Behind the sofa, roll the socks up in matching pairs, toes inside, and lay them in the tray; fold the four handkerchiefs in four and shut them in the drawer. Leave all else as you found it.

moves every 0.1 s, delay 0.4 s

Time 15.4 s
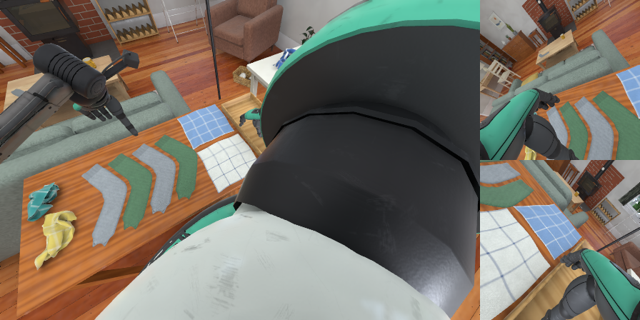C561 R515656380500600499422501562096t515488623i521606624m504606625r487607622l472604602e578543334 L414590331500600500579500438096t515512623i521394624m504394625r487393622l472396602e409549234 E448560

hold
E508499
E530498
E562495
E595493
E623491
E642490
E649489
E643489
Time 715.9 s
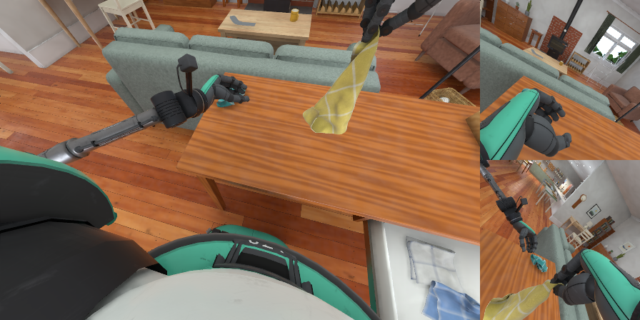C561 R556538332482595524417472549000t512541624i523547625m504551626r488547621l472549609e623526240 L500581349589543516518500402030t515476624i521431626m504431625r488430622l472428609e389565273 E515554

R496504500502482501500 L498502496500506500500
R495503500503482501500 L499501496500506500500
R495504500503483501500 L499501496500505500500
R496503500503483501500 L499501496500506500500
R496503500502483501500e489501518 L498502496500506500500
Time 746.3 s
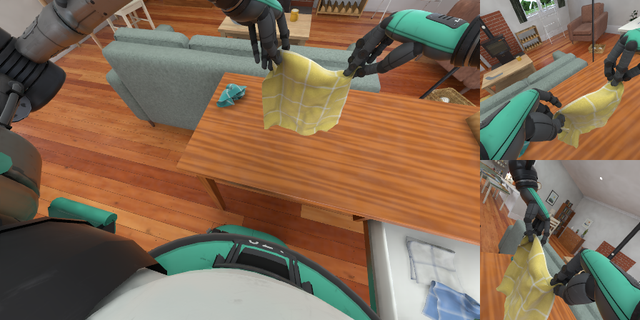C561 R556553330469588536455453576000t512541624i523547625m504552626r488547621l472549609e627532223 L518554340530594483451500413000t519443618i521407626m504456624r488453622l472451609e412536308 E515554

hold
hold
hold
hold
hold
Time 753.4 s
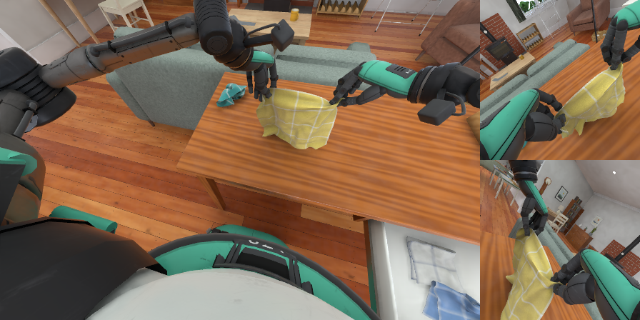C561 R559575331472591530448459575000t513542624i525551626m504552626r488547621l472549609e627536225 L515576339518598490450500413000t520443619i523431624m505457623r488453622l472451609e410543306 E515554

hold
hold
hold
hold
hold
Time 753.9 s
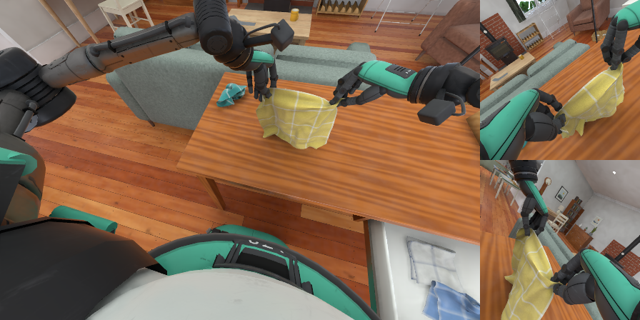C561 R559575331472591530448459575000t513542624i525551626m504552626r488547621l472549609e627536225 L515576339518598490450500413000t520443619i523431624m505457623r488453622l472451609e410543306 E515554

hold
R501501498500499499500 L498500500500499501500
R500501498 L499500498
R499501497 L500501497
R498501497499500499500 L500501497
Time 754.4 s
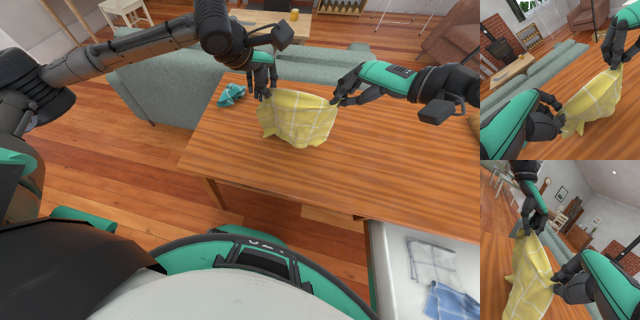C561 R559575331472591530448459575000t513542624i525551626m504552626r488547621l472549609e627536225 L515576339518598490450500413000t520443619i523431624m505457623r488453622l472451609e410543306 E515554

R499501498
hold
hold
hold
hold
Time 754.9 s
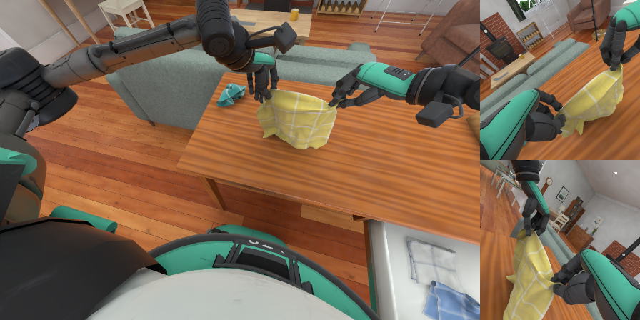C561 R558575330472591530447460575000t513542624i524550626m504552626r488547621l472549609e627536225 L515576338517598490450500413000t520443619i523431624m505457623r488453622l472451609e411543306 E515554

hold
R501494506501500500500 L502494506
R502488513 L505488512501499499500e505493504
R503486517501500500500 L507487516503499498500
R503488518501500500500 L507490516503500498500
R504492518502500500500 L506493517502500498500
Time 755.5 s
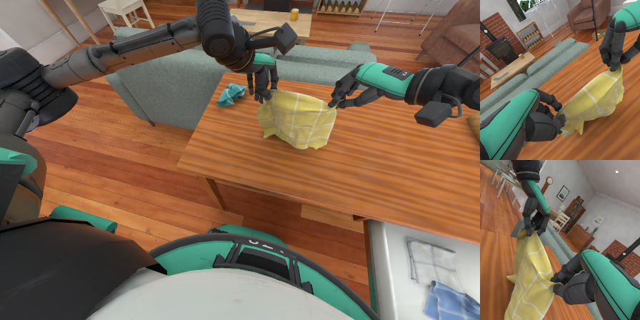C561 R558575330472591529447460575000t513542624i524550626m504552626r488547621l472549609e627536225 L515576338517598490450500413000t520443619i523431624m505457623r488453622l472451609e411543306 E515554

R505495518502500501500e497499513 L505496518502500498500
R505498519 L505498518503500498500
R506498520 L505499519503500498500
R505499520501500500500 L505499520
R506499520 L505500520502500499500
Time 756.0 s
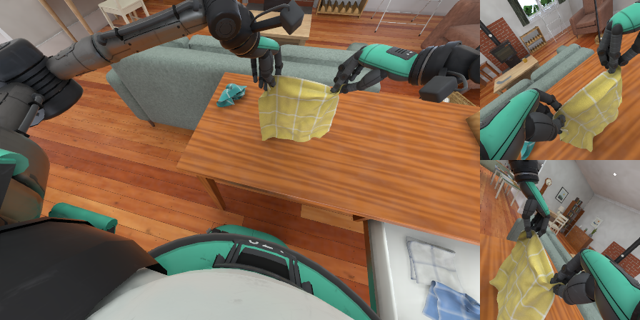C561 R559570338472591531447459574000t513541624i524549625m504552626r488547621l472549609e626536231 L518572345519598493451504413000t519443619i523432624m505457623r488453622l472451609e414541308 E515554

R506500520501500501500 L505499521503500499500
R506499521 L506499521503500498500
R506499521 L506499520
R506499520502501500500 L505500520502500499500
R506500520 L505501521502500499500e509498504
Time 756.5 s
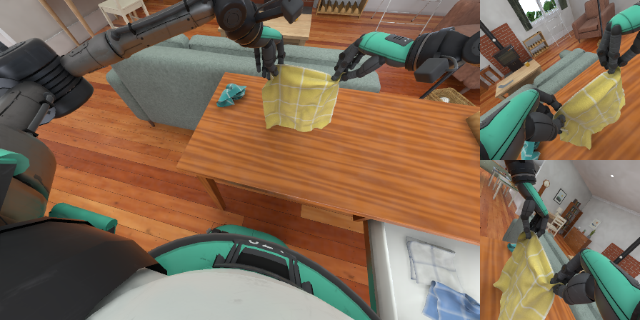C561 R562570350471590532447457573000t513541624i524549625m504552626r488547621l472549609e623538239 L521571357522597497451509413000t519443619i523432624m505457623r488453622l472451609e418542310 E515554

R506501522e492501516 L506501521502499498500
R506503523501500500500 L506504523502499499500
R507505523 L506506524502500499500
R506508520501500500500 L505508520502500499500
R505508515 L504508514502500499500
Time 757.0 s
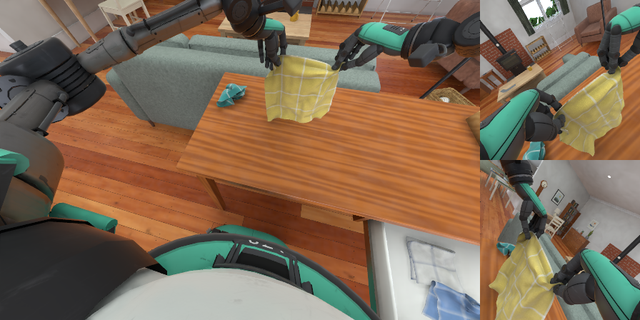C561 R565569361470589534448455573000t513541624i524549625m504552626r488547621l472549609e620540248 L524571368524597500451513414000t519443619i523432624m505457623r488453622l472451609e423542312 E515554

R502509505 L501509505
R499510495 L498510495500500500500
R496511486 L496510486499500501500
R495511481499501500500 L495511481498499501500
R494510479 L495510480498499501500
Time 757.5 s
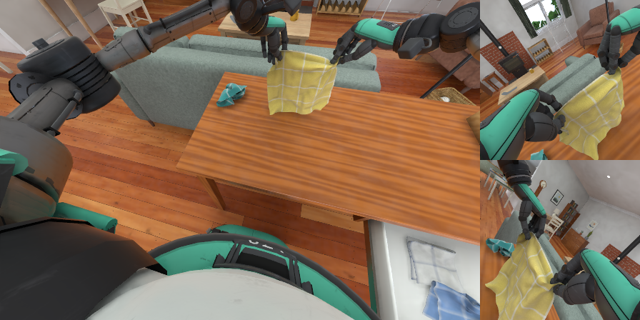C561 R568573372469589535448454572000t513541624i524549625m504552626r488547621l472549609e614543256 L527574379526597503451516414000t519443619i523432624m505457623r488453622l472451609e429543313 E515554

R494509480499500499500 L495509480498500501500
R495508481e508496486 L494507481497500502500
R495507481e507495488 L495507480
R495506480499500500500 L495506480497500501500
R494506480 L495506480497501501500
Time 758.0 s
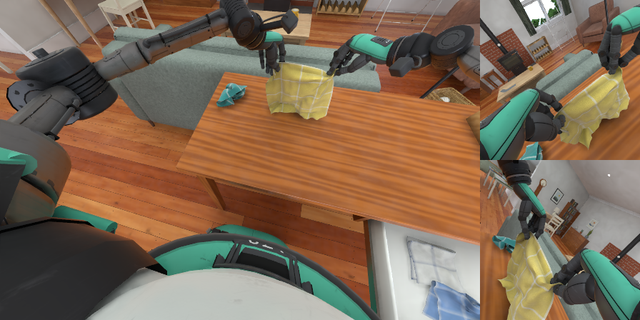C561 R567578366470589535449454573000t513541624i524549625m504552626r488547621l472549609e617544251 L526580373525597502452514414000t519443619i523432624m505458623r488453622l472451609e426546312 E515554

R494505480 L495504481497501502500e492496498
R494506480499499500500 L494504481497500502500e492497498
R495505480498499499500 L494504480497500502500e492499497
R494504480 L495504480497500502500
R494503480499500499500 L495503480497500502500
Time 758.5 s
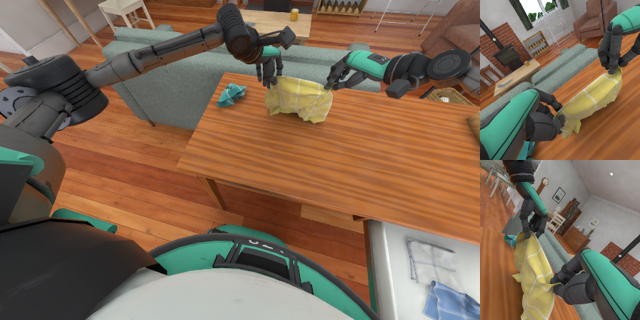C561 R564582355471590534448456573000t513541624i524549625m504552626r488547621l472549609e621543243 L523584362523597497451509413000t519443619i523432624m505457623r488453622l472451609e421547310 E515554

R494504480498500499500 L495503480497500502500
R494503480 L495503480497500502500
R494503480498500499500 L495503480497500501500
R494503480498500499500 L494502480497500501500
R493503480498500499500 L495501480497500502500
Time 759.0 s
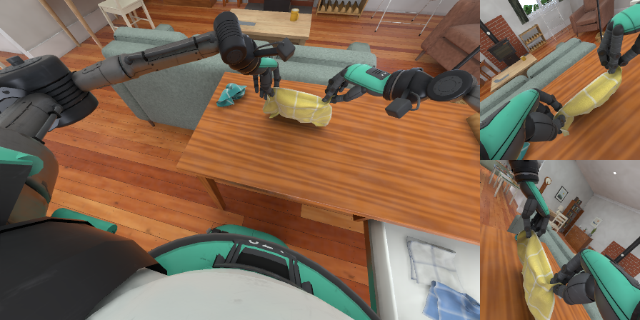C561 R561585345472590532447457574000t513541624i524549625m504552626r488547621l472549609e624541236 L520586352520598493451503413000t519443619i523432624m505457623r488453622l472451609e417546308 E515554

R493503479 L495502479497501502500
R495502481498500499500 L495502481
R497501488 L497501488498500501500
hold
L500500500
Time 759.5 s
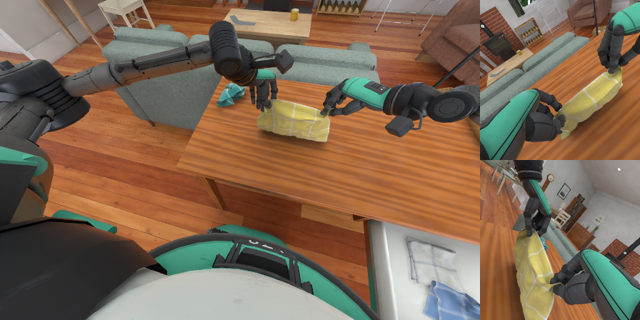C561 R558587333474592529447461575000t513541624i524549625m504552626r488547621l472549609e626539229 L517587340517598488451497413000t519443619i523432624m505457623r488453622l472451609e413547307 E515554

hold
hold
hold
hold
hold
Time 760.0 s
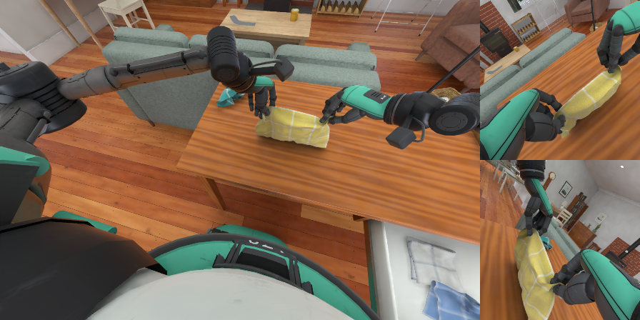C561 R557587328475593528446463576000t513541624i524549625m504552626r488547621l472549609e627539226 L516588335515598485451494413000t519443619i523432624m505457623r488453622l472451609e412547306 E515554

R498504494 L499504494
R496508489499499500500 L498508489499500501500
R495510486 L497510486498501501500
R495510487498500499500 L496510488498501501500
R495511488 L496511488498500501500
R496512489499500499500 L497512489498500501500e498500498
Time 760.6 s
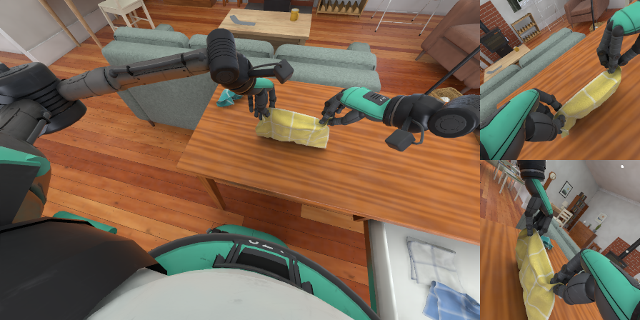C561 R556589326475593527446463576000t513541624i524549625m504552626r488547621l472549609e627539225 L516589333515598484451494413000t519443619i523432624m505457623r488453622l472451609e411547305 E515554

R497512489499500500500 L498512489498500501500
R498512489499500500500 L498511489498500502500
R497513489499500499500 L497513489498500502500
R496513490499500499500 L497513491498500501500
R497514490 L497514491498500501500
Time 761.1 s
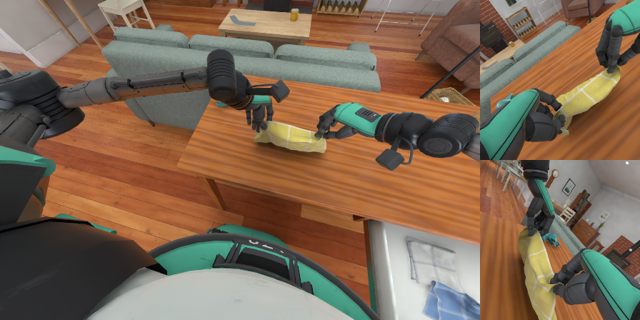C561 R554595320476594525446465576000t513541624i524549625m504552626r488547621l472549609e627540222 L514596327513597481450490414000t519443619i523432624m505457623r488453622l472451609e410549304 E515554

R498514491499500500500 L498513492498500501500
R499508495 L499508495
R499502498
hold
R500500500
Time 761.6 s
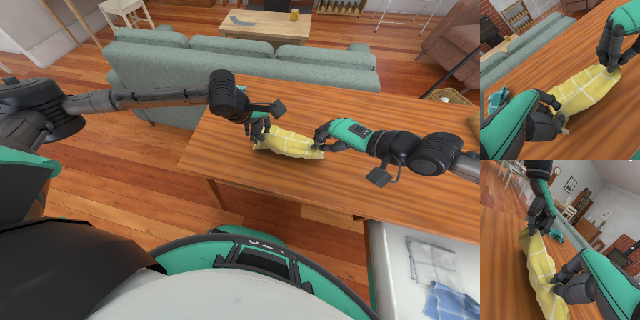C561 R553602315477594524445467577000t513541624i524549625m504552626r488547621l472549609e627541220 L512603322511597477451485414000t519444619i523432624m505457623r488453622l472451609e409551303 E515554

L500499499
L501499500
R503500503501501500500 L504499506499502501500
R506500506503503501500 L507500512497503502500
R508501508503504502500 L508501514497504502500
R508502508503504502500 L508501514497504502500
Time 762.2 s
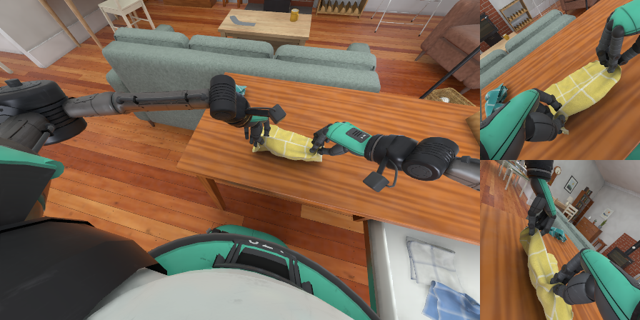C561 R553603314476594523445467577000t513541624i524549625m504552626r488547621l472549609e627541220 L512604321511597477451485414000t519444619i523432624m505457623r488453622l472451609e409552303 E515554

R507502508503504501500 L508500514497503502500
R507502507503503501500 L508500513497503502500
R507503507503503502500 L507502513497503502500
R506504507503503502500 L507503512497503502500
R505506506503503501500 L507505512497503502500
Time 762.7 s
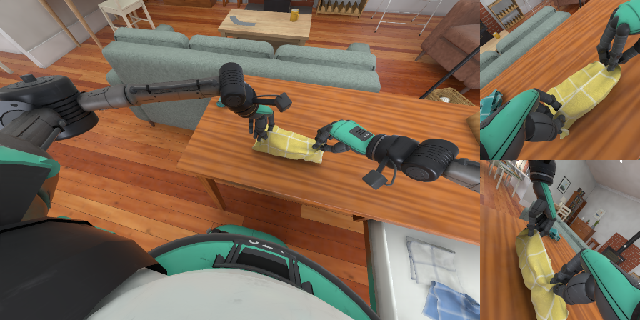C561 R556604318476593529451462578000t513541624i524549625m504552626r488547621l472549609e627542219 L516604327506596471447479418000t519444619i523432624m505457623r488453622l472451609e414552306 E515554

R505508506503503501500 L507507512498503502500
R504510506503502501500 L506509511498502502500
R504511507503502501500 L506511511497502502500e513500505
R505511507503502501500 L506511511497502502500
R505511507503503502500 L506510511498502502500
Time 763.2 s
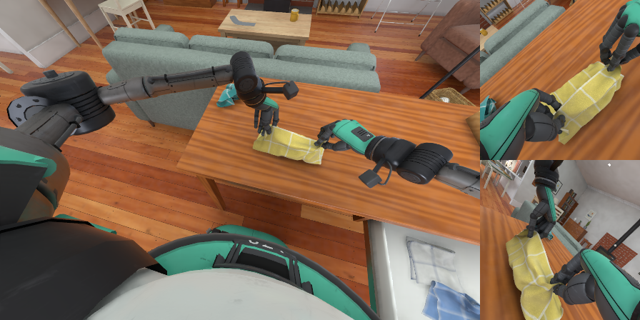C561 R559606322475590535456457579000t513541624i524549625m504552626r488547621l472549609e626545219 L519606333500594465443472423000t519444619i523432624m505457623r488453622l472451609e421552309 E515554

R505510507503502501500 L505510510498502502500
R505511507503501501500 L505510510497501502500
R505510508504501501500 L505510510497501503500
R504511508503501502500 L506510510497501503500
R505511509503501501500 L506510510498501502500
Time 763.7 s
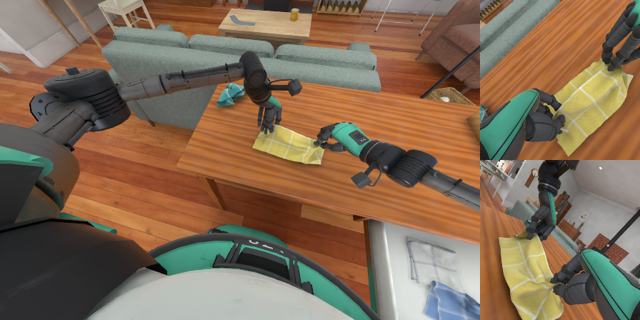C561 R561612325474587541461452578000t513541624i524549625m504552626r488547621l472549609e625552218 L522612339495592461441465427000t519444619i523432624m505457623r488453622l472451609e429553311 E515554

R505510508503501501500 L505510510498500502500
R503506505 L503506506
hold
hold
L499500500
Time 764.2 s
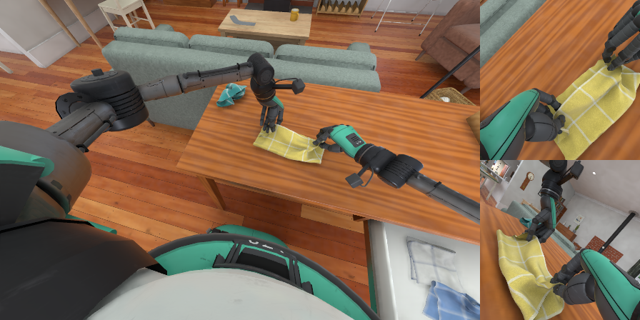C561 R564618330473584546463447576000t513541624i524549625m504552626r488547621l472549609e622559219 L525617344490589456442459430000t519444619i523432624m505457623r488453622l472451609e438555312 E515554

hold
L500500500
R500500501502500501500
R501500503504501502500 L501499501
R502500503505502502500
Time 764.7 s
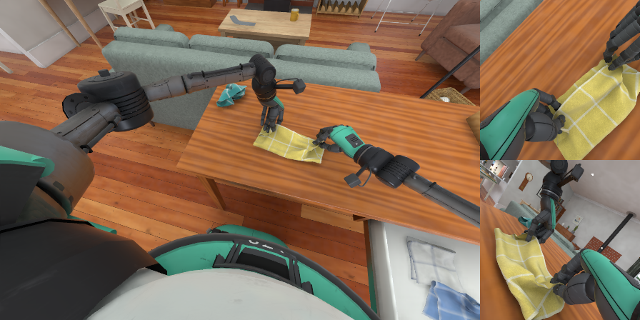C561 R564619331473584547464446576000t513541624i524549625m504552626r488547621l472549609e621561220 L525618345490589455442458430000t519444619i523432624m505457623r488453622l472451609e440555313 E515554

R503500503505503502500 L501500501
R503500503505502502500
R502500503505502502500 L501500501
R502500503505502502500
R502501503505503502500 L500500501
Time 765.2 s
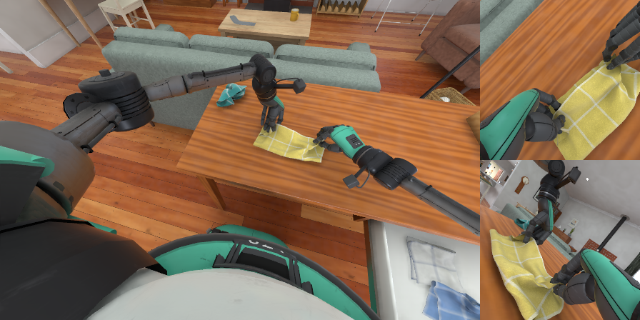C561 R564619332471581551466442574000t513541624i524549625m504552626r488547621l472549609e620565218 L526618346490589455442458430000t519444619i523432624m505457623r488453622l472451609e441555313 E515554

R503501504505503502500 L500500502
R502500503505502502500
R501500502
hold
hold
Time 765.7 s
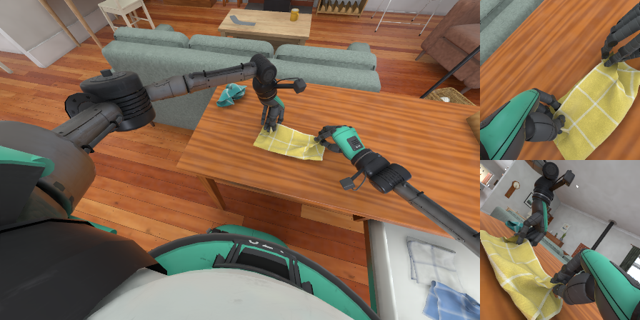C561 R566619334471575559472434570000t513541624i524549625m504552626r488547621l472549609e615572214 L526618346490589455442458430000t519444619i523432624m505457623r488453622l472451609e441555313 E515554

R500499500
Ri496489495m500494497 Lt496518505i498510501m499486502r500489500l500494500
Rt503510496i497495498m500499498r499506501l499505501 Lt495534506i498506501m500478502r500484500l500484500
Rt503496499i498507500m500508499r500511501l499515501 Lt494542505i498501501m500471501r500482500l500479500
Rt503487500i499512500m500514500r500522502l499518501 Lt496534501i499495500m501478499l500486500
Rt504485500i500519500m500515500r500516501l501516499 Lt500508500i500494500m500491500r500493500l501492500
Rt502486501i499516500m500509501r500510499l501508499 Lt501494500m500501501
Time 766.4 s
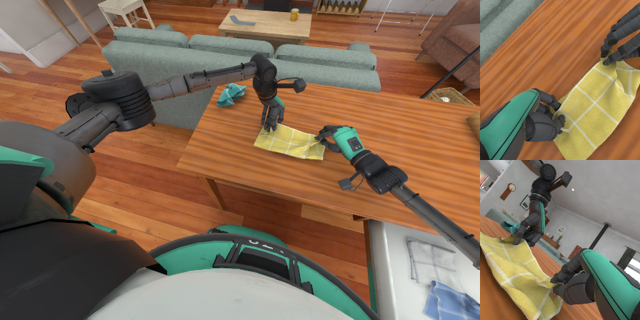C561 R567619335471572563474431567000t513541624i524549625m504552626r488547621l472549609e613575213 L526618346490589455442458430000t519445619i522433625m504456623r488451622l472450609e441555313 E515554

Rt500494500i499509500m500503500l501504499 Lt501489501
Rt499499500i499502500 Lt501493500
Ri500499500
Rt500501500
R500500499
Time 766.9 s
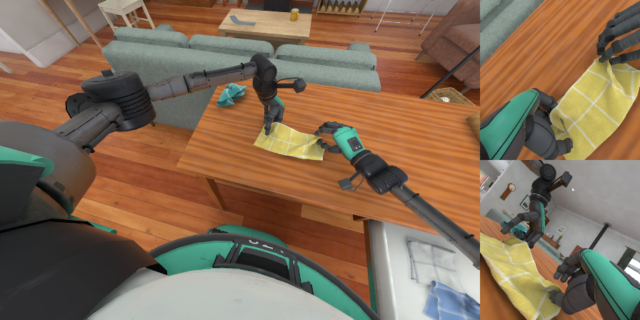C561 R567619335471572563474431567024t516527624i522566625m504567625r487567623l472568609e613575213 L526618346490589455442458430036t514482624i521432626m504428625r488432622l472430610e441555313 E515554

R503500498 L498499501
R506499498 L496499503
R508499497 L495498504
R509499496 L495498505
R509499495 L495498505
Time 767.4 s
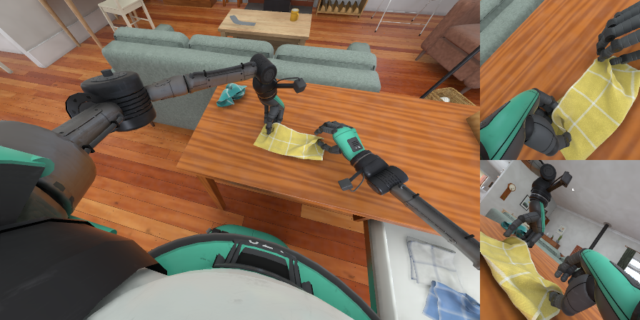C561 R567619335471572563474431567026t515526624i521567625m504567625r487568621l472570609e613575213 L526618346490589455442458430028t515475624i521432626m504431625r488432622l473430610e441555313 E515554

R508498496e501498494 L495497505
R508498496e501498494 L495496504
R508498496e503495496 L495496504
R509497496 L494496503
R508497496 L494495503
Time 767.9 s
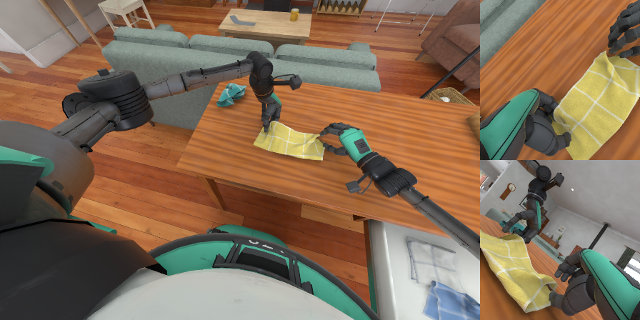C561 R571619333471572563475431567026t515526624i521567625m504567625r487568621l472570609e615572211 L524618349490589455442458430028t515475624i521432626m504431625r488432622l473430610e440555313 E515554

R508497496 L494495503
R508495495499501500500 L495493503500501500500
R510487493496502499500 L496486499503506498500
R512479490492503498500 L498478495507510496500
R512475488490504497500 L499474494509512494500e481490499
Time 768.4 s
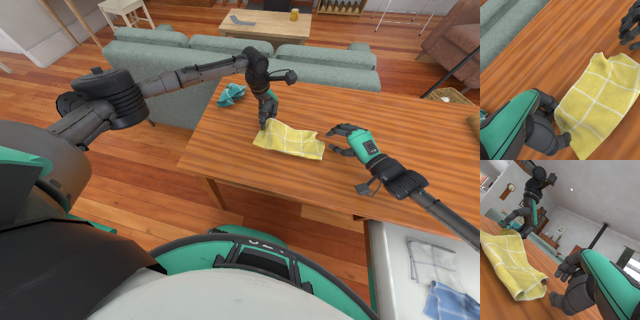C561 R575617331471572563475431567026t515526624i521567625m504567625r487568621l472570609e616570209 L521616351490589455442458430028t515475624i521432626m504431625r488432622l473430610e438554313 E515554

R513474488489504496500 L499474493509513494500
R513475488489504496500 L499474493509513494500
R513477489490504497500 L499476494508512495500
R508486492494503499500 L499485497504508497500
R503494497 L500495499501503499500
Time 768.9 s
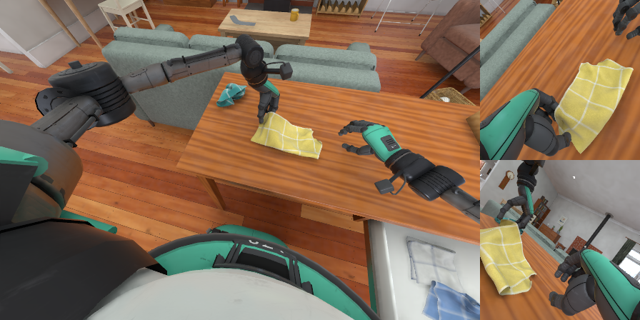C561 R582609326476580556476440576026t515526624i521567625m504567625r487568621l472570609e622559206 L519606350490593466430469436028t515475624i521432626m504431625r488432622l473430610e432551313 E515554

R500500499499500500500
hold
hold
hold
R500499500
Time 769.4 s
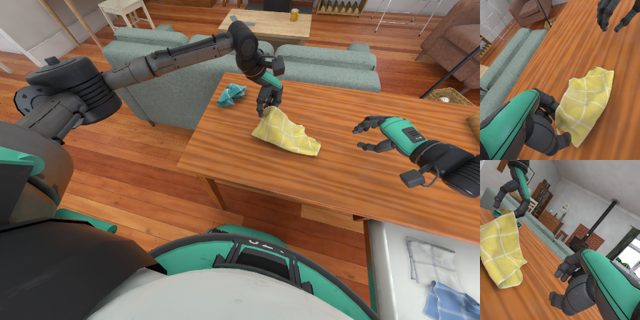C561 R587601322482586547478450584026t515526624i521567625m504567625r487568621l472570609e626542204 L519598349491597477420479444028t515475624i521432626m504431625r488432622l473430610e427548312 E515554

hold
Lt500498500i500503500m500502500r500504500l500503500
Lt500496500i500506500m500504500r500506500l500505500
Lt500496500m500504500
Lt500496500i500506500m500504500r500506500l500506499
Lt500496500i500506500m500504500r500506500l500506499
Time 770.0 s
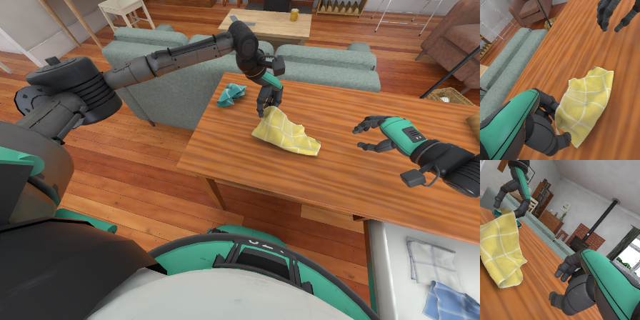C561 R587601322482587547478450584026t515526624i521567625m504567625r487568621l472570609e626542205 L519599348491597476420479444028t515475624i521432626m504431625r488432622l473430610e427549312 E515554

Lt500496500i500506500m500504500r500506500l500506500
Lt500496500i500506499m500504500r500506500l500504500
Lt500496500i500506499m500505500r500506500l500504500
Lt500496500i500506500r500506500l500505500
Lt500496500m500505500r500506499l500505500
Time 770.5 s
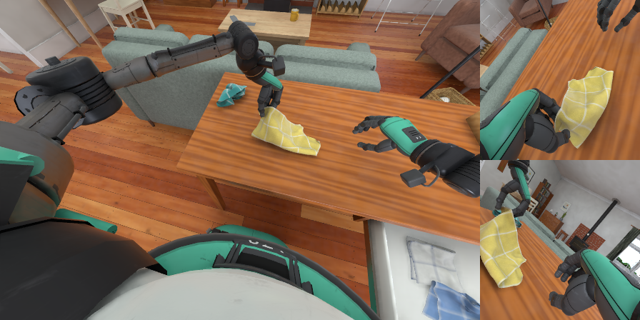C561 R587601322482587547478450584026t515526624i521567625m504567625r487568621l472570609e626542205 L519599348491597476420479444015t515469624i521441626m504437625r488441622l473438609e427549312 E515554

Lt500496500i500505500m500505500r500506499l500505500
Lt499496500i500502499m500505500r500500499l500502500
Lt499495500i500501500m500505500r500498500l500501500
Lt500496500m500501500
Lt501494498i500503499m500501499
